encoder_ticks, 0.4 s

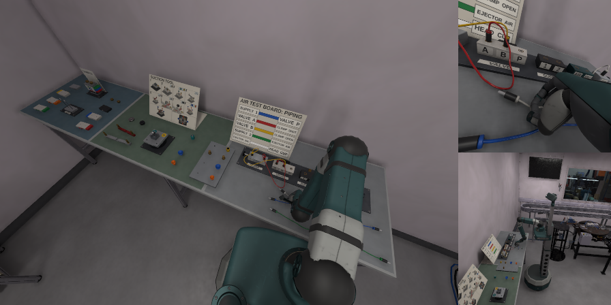R joints 8 76 125 -64 30, 450 -26 857, 21 27 -94, 85 -52 4, 0, tips 17 42 106, 19 51 108, 7 45 63. Torso joints 858. Base. Head 18 55. Camera 8 196 1800, 55 18 -82, 31 -95 0
2141,2913,3471,1317,2388,0,17,42,106,19,51,108,7,45,63,858,0,0,2048,2252,2672

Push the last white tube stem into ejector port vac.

2143,2916,3468,1318,2386,0,19,54,97,22,40,98,7,44,65,858,0,0,2048,2252,2672
